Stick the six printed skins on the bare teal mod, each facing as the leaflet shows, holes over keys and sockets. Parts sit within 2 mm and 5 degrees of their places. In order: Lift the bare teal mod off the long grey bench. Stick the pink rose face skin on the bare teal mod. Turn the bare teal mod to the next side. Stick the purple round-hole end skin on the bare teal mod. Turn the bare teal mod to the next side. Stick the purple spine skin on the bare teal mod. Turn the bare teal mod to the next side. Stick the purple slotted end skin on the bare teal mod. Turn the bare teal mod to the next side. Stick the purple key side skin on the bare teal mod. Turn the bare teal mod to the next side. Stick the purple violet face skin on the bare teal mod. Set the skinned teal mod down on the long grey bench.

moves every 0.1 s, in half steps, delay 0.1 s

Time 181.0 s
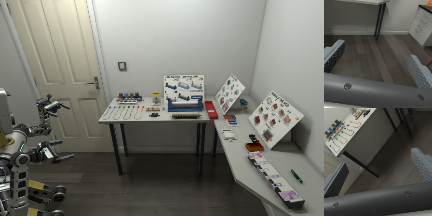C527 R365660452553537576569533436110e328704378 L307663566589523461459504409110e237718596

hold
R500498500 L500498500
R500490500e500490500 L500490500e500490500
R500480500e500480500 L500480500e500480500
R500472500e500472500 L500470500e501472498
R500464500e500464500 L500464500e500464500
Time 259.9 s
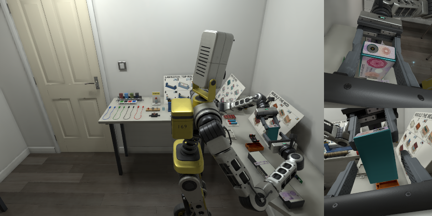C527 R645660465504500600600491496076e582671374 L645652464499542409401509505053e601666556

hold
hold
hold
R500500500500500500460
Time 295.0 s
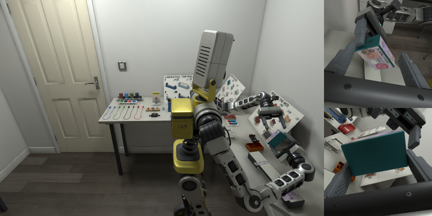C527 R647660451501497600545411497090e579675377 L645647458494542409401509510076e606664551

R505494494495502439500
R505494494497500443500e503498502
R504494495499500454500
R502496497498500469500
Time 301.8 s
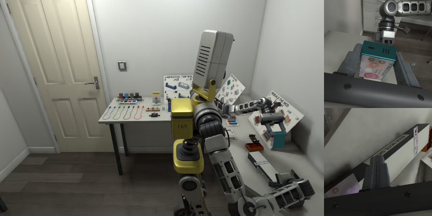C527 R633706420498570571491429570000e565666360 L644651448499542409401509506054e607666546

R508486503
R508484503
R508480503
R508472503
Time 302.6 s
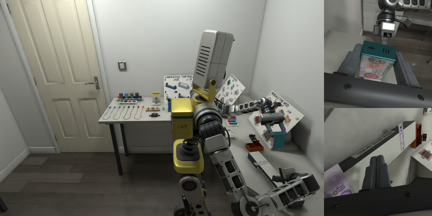C527 R635693421499564577494423564000e566664359 L644651448499542409401509506054e607666546

R501384506543512509500
R501376506547512510500
R499374504548512508500
R501374506547514510500
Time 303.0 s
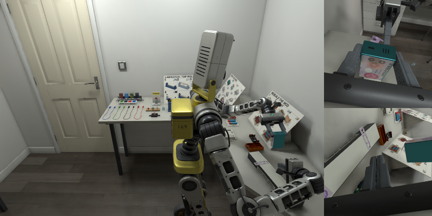C527 R635669422503537593503407537000e564663357 L644651448499542409401509506054e607666546

R502374514548514513500
R503382530544512515500
R505412561533510519500
R507444589522506521500
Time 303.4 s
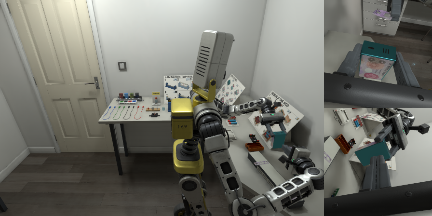C527 R636643426511507599515401505000e565665359 L644651448499542409401509506054e607666545

R507472599510502520500
R507490592504502518500
R506506566502502511500
R503518540501500506500
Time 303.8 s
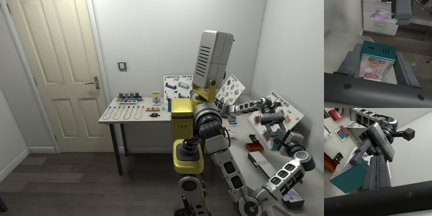C527 R637638444512502599527404498000e571667363 L644652448499542409401509506054e607666546

R503516517
hold
hold
hold
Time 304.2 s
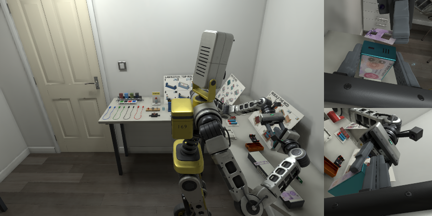C527 R638640449512501599530405498000e572669365 L644651448499542409401509506054e607666546

R499500502503492500500
R499500502506482502500
R497498500510470503500
R496498499513460502500
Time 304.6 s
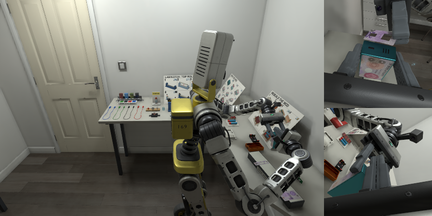C527 R638640449503498600531405498000e574669367 L644651448499542409401509506054e607666546

R497498498514456501500
R497498498514460501500
R497498498510468500500
R498498499506478502500
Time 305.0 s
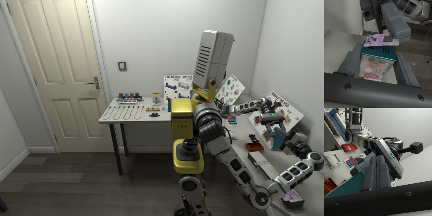C527 R637640449474488596532405497000e585670375 L644652448499542409401509506054e607666546

hold
hold
hold
R502502501501500508500
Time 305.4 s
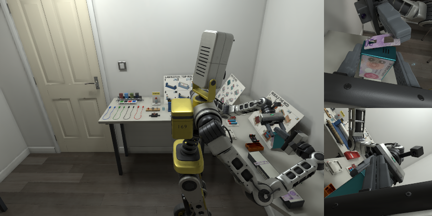C527 R637640448467486593533406498000e589669378 L644651448499542409401509506054e607666546

R503502502504500518500
R504500501504502532500
R506496499501500543500e485504489
R506496499501500550500
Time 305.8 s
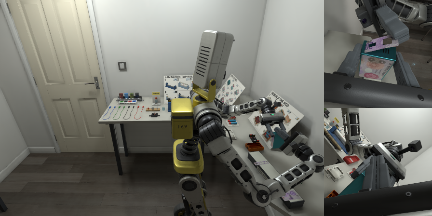C527 R638640449471477593553415496000e586670378 L644651448499542409401509506054e607666546

R506498502501500556500
R504502501500500557500e474516495
R503504500500498554500e470518500
R506506499499500552500e472518502
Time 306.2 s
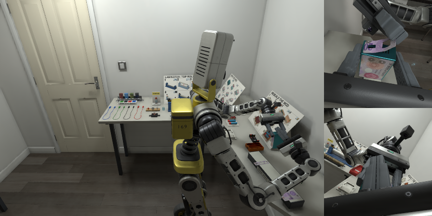C527 R639640449481468593579439496000e583672377 L644651448499542409401509506054e607666546

R506506502500500544500e474520505
R504508501500502534500
R503508500499502522500
R503506500500500510500
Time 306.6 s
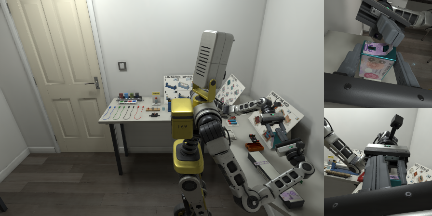C527 R640641449492464593594467495000e577676377 L644652448499542409401509506054e607666546

hold
hold
hold
R500500500498500509500
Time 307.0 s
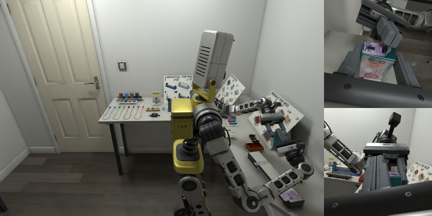C527 R640642449492464593595468495000e577676377 L644651448499542409401509506054e607666546

R503500500499500519500
R504502498501498526500e486508505
R504502498503498527500e485514514
R503504500501498518500
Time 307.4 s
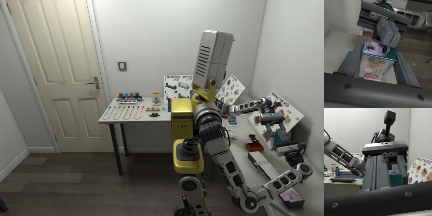C527 R641642449498462593599484496000e574677377 L644651448499542409401509506054e607666546

R503508500500500510500
R500512500
R500514500
hold
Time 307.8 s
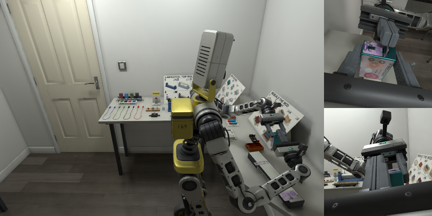C527 R641643449499461592599488496000e574678378 L644652448498543410401509506054e607666546

hold
R500506500
R500502500497500500512
R499502502
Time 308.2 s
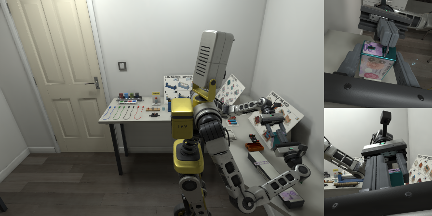C527 R641643448499461592599488496000e573678378 L644652448499543410401509506054e606666546

R500502500
hold
R503502500498500499521
hold
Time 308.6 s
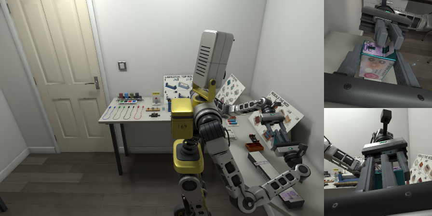C527 R641643449499462592599489496027e574678378 L644651447499542409401509506054e607666546

R499498502500500500509
hold
R500500500497500500500
R500500500489502502500
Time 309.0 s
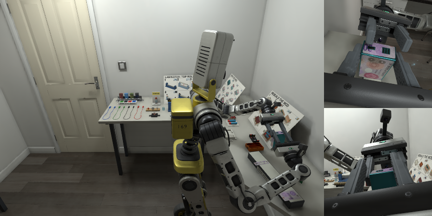C527 R641643449499462593599488496042e574678378 L644651448499542409401509506054e607666545

R499502502479504505500
R499502504464504508500
R499504504453506513500
R499504504451506513500
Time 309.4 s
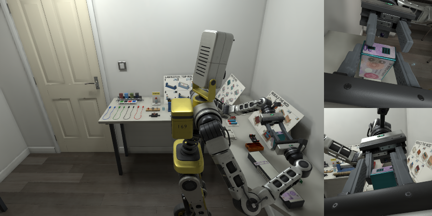C527 R641643449503481598600492496042e574673371 L644651448499542409401509506054e607666546

R499506502455506511500
R500508500468504506500
R498512499482502504500
R486512502
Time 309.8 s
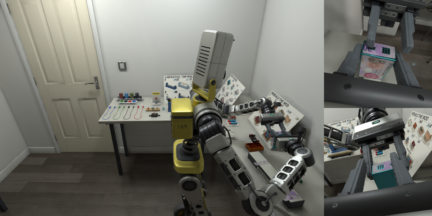C527 R641645450507509599600498493042e577661361 L644652448499542409401509506054e607666546

R472510502497500500500
R462510502
R464506498
R475494487
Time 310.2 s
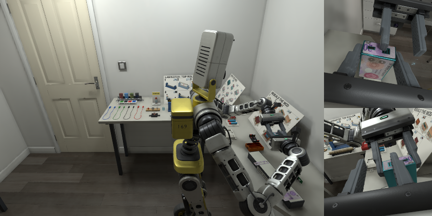C527 R635646450507511599600498493042e574660358 L644652448499543410401509506054e607666546

R491486471499498502512
R512502459504498498500
R532532459509498494518
R545562476513498492500
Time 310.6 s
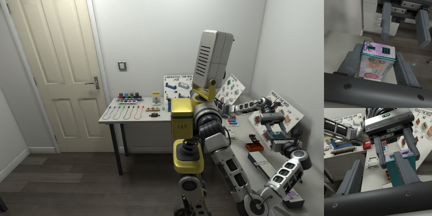C527 R636647443506509599600497494072e570660357 L644651448499542409401509506054e607666546

R550574499514498491504
R538558526513498492500
R522532541
R510512544501502498500
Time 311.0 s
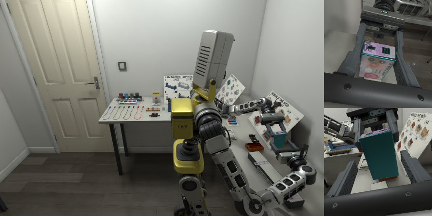C527 R644659445505500600600492495076e573668365 L644651448499542409401509506054e607666546

R506504536
R502500521
R500500507500500500500
hold
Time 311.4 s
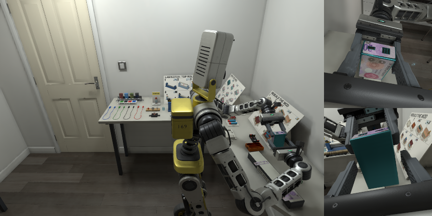C527 R645659451506500600599492494076e576670369 L644651448499542409401509506054e607666546

hold
R500500500500500500460
R500500500500500500460
R500498500500500500460
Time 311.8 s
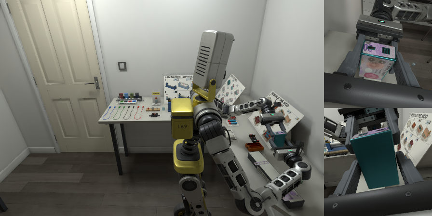C527 R645660451506500600599492494054e576670369 L644652448498542409401509506054e607666546

R498498499500500500460
R498500499500500500460
R500500500500500500460
hold
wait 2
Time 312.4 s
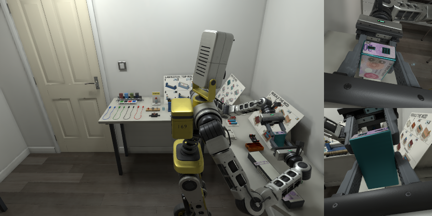C527 R645660451506500600599492494054e576670369 L644651448498542409401509506054e607666546

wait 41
L500500500500500500523
hold
L500500500
hold
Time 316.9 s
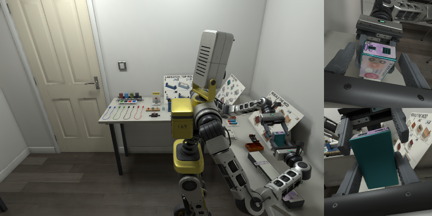C527 R645660451506500600599492494054e576670369 L644651448498542409401509506077e607666546

L500498503
L500492517
L500484537
L500480554e489498532
R499500502500500497500 L499480562500500500506
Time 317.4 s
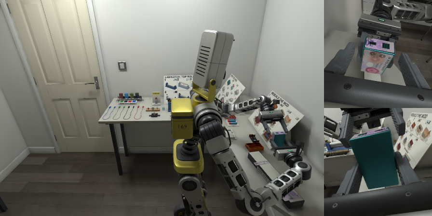C527 R645660451506500600599492494054e576670369 L644649453498542409401509506077e606665548

R500498507500500490500 L501490556
R501498516499500477500 L501500546500500500508
R503498527500500460500 L502506541
R503498537497500446500 L502506541500500500505
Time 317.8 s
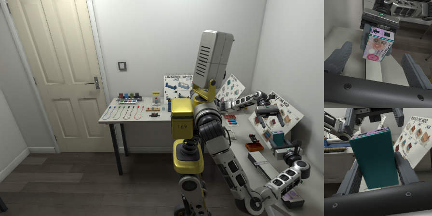C527 R645660453506500600598480494054e576671370 L645648464499542409401509506086e603665555

R502498541497500440500 L503506540
R502498544496500438500 L502506538500500500504
R502498544497500436500 L502506538
R502498544498500434500 L500506540500500500505
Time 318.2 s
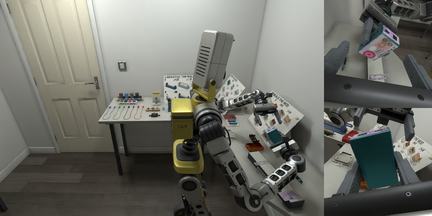C527 R646659462505500600579439496054e578675377 L645649473499542409401509505095e599664561

R502498541497500436500 L502506541
R501498543497500436500 L502506538500500500504
R502498544496500435500 L502506538
R502498544497500436500 L502506538500502500504
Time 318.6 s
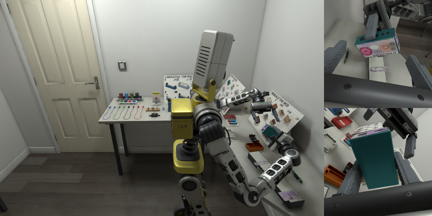C527 R646659472505500600542409497054e581678385 L646650481499542409401509505104e596664566

R502498541498500439500 L502506534
R503498537497502446500 L503506527500500500500
R503498527498502459500 L501502516
R501498518498500472500
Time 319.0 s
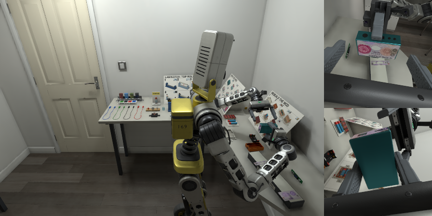C527 R647659480506500600501400500054e583680392 L646651488499542409401509506108e593663569

hold
R500500503501500496500
hold
hold
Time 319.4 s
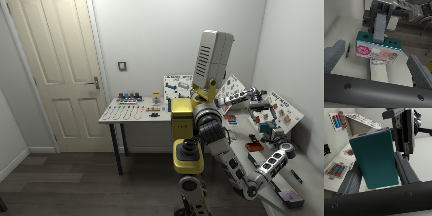C527 R647659482506500600491400500054e583681394 L646651488499542409401509506108e592663570

L498506486502500501500
L496514472
L496516465502500501500
L499518464
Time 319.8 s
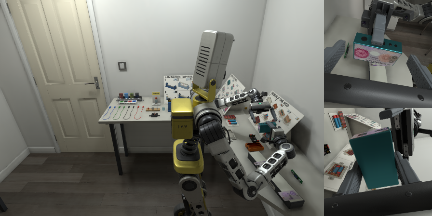C527 R647659482506500600491400500054e583681395 L646653484498543410401508506108e593664569

L499516467
L499512474
L499506487
L501502496
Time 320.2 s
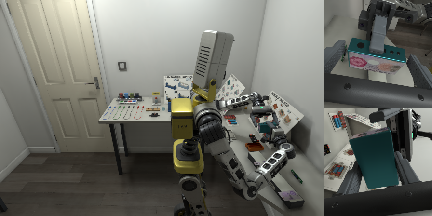C527 R647659482506500600491400500054e583681395 L645656478498543410400508506108e594666565

hold
hold
L500500500500500500460
L500500500500500500460
L500500500500500500460
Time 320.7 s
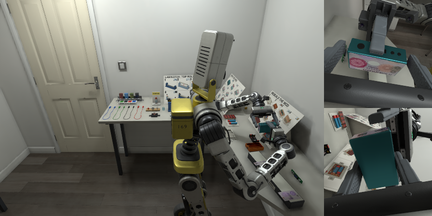C527 R647659482506500600491400500054e583681395 L645656478498543410400508506094e594666565

L497500500500500500460
L497500500500500500460
L500500500500500500460
L500500500
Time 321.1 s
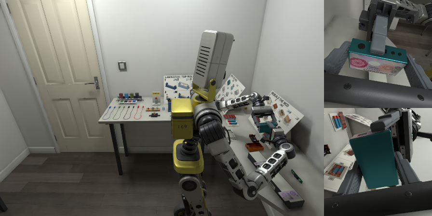C527 R647659482505500600491400500054e583681395 L645656478498543410400508506090e594666565

hold
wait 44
R500500500500500500522
hold
hold
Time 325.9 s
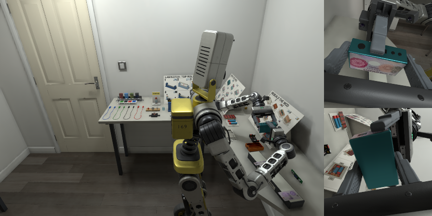C527 R647659482505500600491400500055e583681395 L646656478499543410400508505090e594666565

L500498500
R499500492
R497500473e494496478
R495502449497500500500
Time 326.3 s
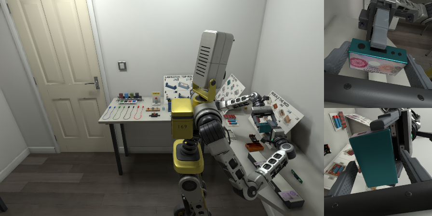C527 R647659481505500600491400500076e583681394 L645656478498543410400508506090e594666565

R493508425494500501497
R484524417484498501500
R470550423464496501486 L503498500498500499500
R460572433447494501470 L504498501
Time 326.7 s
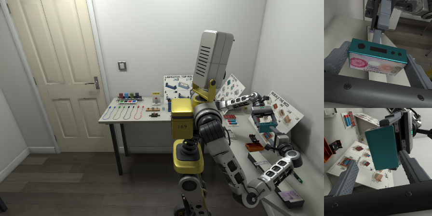C527 R644662465505509599492401509060e579679384 L645656478498543410400508506090e594666565

R454582441442494502500
R454582444439494502484
R454582444439494502500
R460580456447494501493
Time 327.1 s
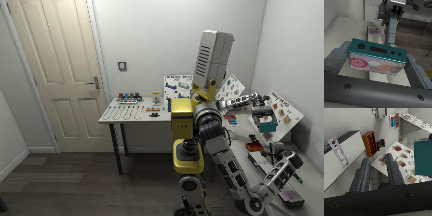C527 R633682451500555583492417555027e575669366 L646656478499542409401509506090e594666565

R470582480462496502500
R480572503477498501500
R491554516490498500500
R498532516
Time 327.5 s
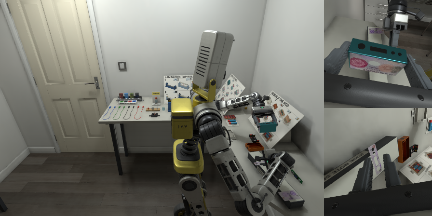C527 R629697450498570571491429570020e574669366 L646656478499543409401509506090e594666565

hold
hold
hold
hold
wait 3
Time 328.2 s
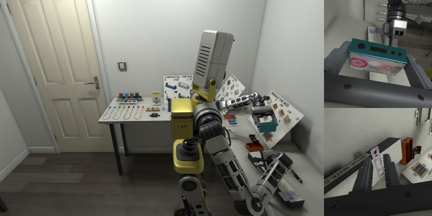C527 R629698451498570571491429570020e574670367 L646656478499542409401509506090e594666565

hold
R498518509
R497534520
R497540528
R500534527
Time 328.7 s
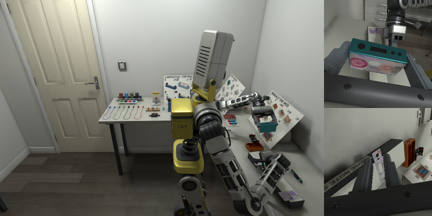C527 R628703454498570571491429570020e574671369 L646656478499543410401509506090e594666565

R499530524
R499522522
R498512513
R499504504
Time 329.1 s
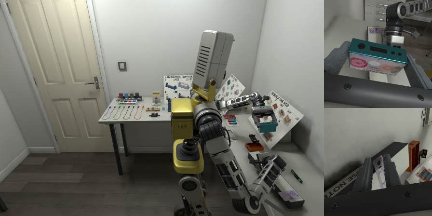C527 R628708459498570571491429570020e574674373 L646656478499543409401509506090e594666565

hold
hold
R500496500
R500492500
R500492500
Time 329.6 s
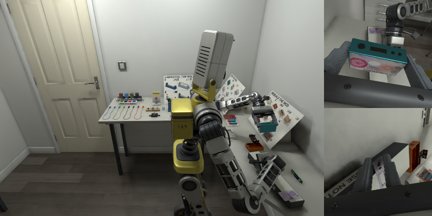C527 R628708459498570571491429570020e574675373 L646656478499543409401509506090e594666565

R502492501499500502480
R502492501
R501490506
R502492504
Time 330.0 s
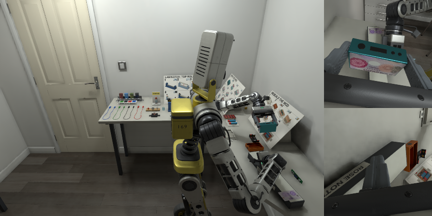C527 R628706459498571571491429570000e575674373 L646656478499543409401509506090e594666565

R503492502
R503492500
R503490500
R504486501
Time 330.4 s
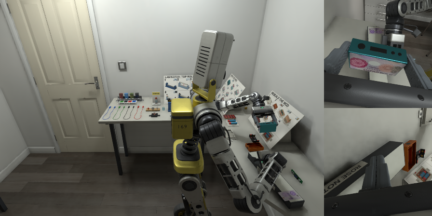C527 R629705459498570571491429570000e576674373 L646656478499542409401509506090e594666565

R503482502
R505478504
R508472503501500498500
R508460503508502499500
